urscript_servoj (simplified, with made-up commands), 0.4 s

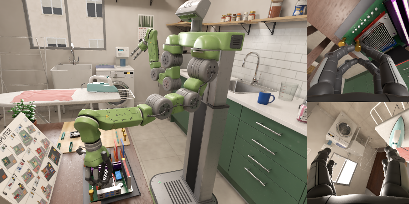R joints 72 -6 96 76 117 152 -3, 223 -631 1237, 24 -75 -62, 74 56 -39, 126, tips 18 -74 147, 18 74 147, -18 74 147, -18 -74 147. L joints 17 30 48 19 38 -128 76, 585 389 838, -14 10 -99, -66 -75 2, 12, tips 18 14 147, 18 -14 147, -18 -6 144, -18 7 144. Torso joints 651. Base. Camera 578 986 1381, -28 -90 -34, -96 29 4
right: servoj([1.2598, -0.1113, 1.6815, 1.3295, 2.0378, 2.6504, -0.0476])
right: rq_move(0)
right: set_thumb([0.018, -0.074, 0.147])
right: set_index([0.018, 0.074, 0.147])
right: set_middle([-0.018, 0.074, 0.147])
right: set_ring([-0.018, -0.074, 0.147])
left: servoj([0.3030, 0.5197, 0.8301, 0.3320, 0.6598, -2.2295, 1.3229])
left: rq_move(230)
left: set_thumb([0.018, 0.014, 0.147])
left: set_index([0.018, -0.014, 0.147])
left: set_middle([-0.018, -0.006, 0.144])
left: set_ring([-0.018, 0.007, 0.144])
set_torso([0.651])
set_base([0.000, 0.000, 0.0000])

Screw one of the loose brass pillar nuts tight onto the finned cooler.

right: servoj([1.2587, -0.1119, 1.6818, 1.3301, 2.0371, 2.6502, -0.0474])
left: servoj([0.2955, 0.3958, 0.8002, 0.5994, 0.6009, -2.1721, 0.3657])
left: rq_move(254)
left: set_thumb([0.018, 0.003, 0.143])
left: set_index([0.018, 0.001, 0.141])
left: set_middle([-0.018, 0.000, 0.141])
left: set_ring([-0.018, 0.002, 0.141])
set_base([0.000, 0.000, 0.0003])
